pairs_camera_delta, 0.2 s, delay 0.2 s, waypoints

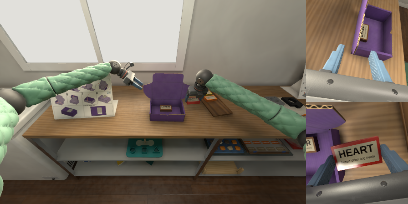R 278 -18 839, -1 56 83, 100 -7 6, 88. L -86 -113 851, 77 51 39, -2 62 -78, 50. Base. Head 0 40. Camera 1479, 0 -76 -65

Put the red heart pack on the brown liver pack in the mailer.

R: position x=-101 y=-2 z=-4 rotation rx=-0.2 ry=+0.2 rz=+0.2 grip=-2 | L: position x=+0 y=+0 z=+0 | head pan=+0.2 tilt=+0.0
